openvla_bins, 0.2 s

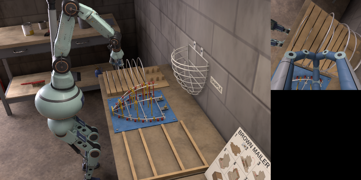R -127 -188 1998, 2 62 78, 97 -19 12, 1, tips 0 -9 132, 7 5 132, -6 5 133. Base. Camera 1871, -7 -85 -53

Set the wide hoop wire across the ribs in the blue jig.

124 115 104 128 128 128 0 128 128 128 128 128 128 128 128 128 128 128 128
